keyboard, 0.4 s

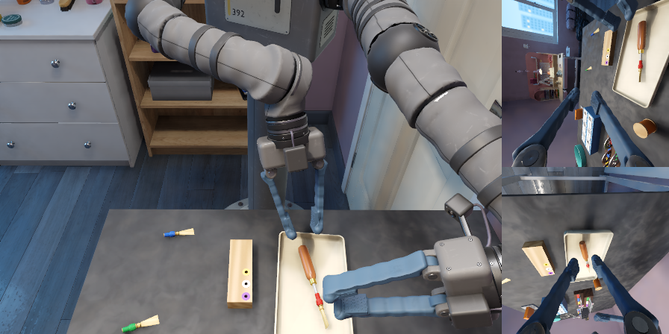R 87 527 395, 18 89 -42, 98 -12 16, 27. L 108 442 224, -89 45 10, 44 89 -10, 24. Camera 609, 0 70 71, 100 0 0

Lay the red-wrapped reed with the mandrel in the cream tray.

R> r7 w2
